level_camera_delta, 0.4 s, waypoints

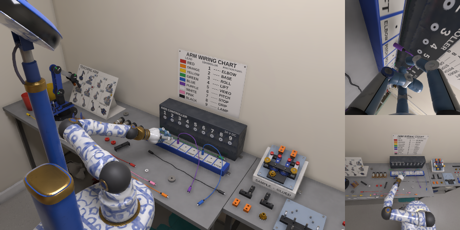R -11 936 1252, 78 46 42, 45 -88 13, 24, tips 0 28 102, 13 8 146, -14 8 146. Base. Camera 1841, 0 53 85, 100 -1 0

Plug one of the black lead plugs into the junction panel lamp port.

R454494482506541558500t500500500i500500499m500500500 B500500500
